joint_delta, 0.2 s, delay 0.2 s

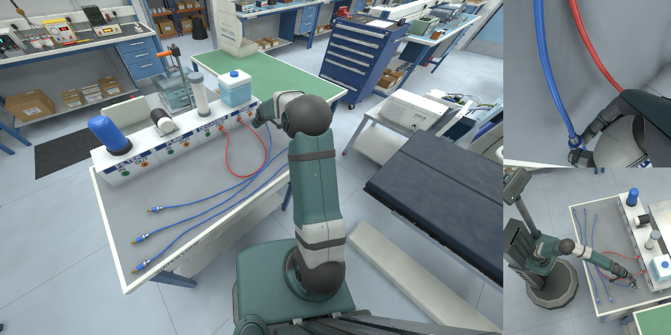R joints -4 39 88 8 -116, 775 8 65, 78 -49 -38, 14 73 -67, 3, tips 18 35 123, 16 61 125, 7 45 63. Torso joints 537. Base. Camera 14 164 632, 61 -7 -79, -11 -99 0

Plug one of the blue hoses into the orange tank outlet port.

R480535468512286497t500529486i506468483m500500500 B500500500
